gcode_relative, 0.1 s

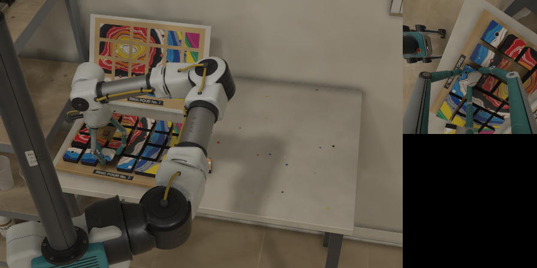R 579 -108 63, 0 0 -100, 86 -51 0, 49, tips 0 -29 199, 29 15 199, -28 15 199. Base. Camera -718 -135 1356, 70 -15 -70, -26 -96 -6

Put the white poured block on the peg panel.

G91 G1 X0.0 Y0.0 Z0.0 A0.0 B0.0 C0.0 S34.2
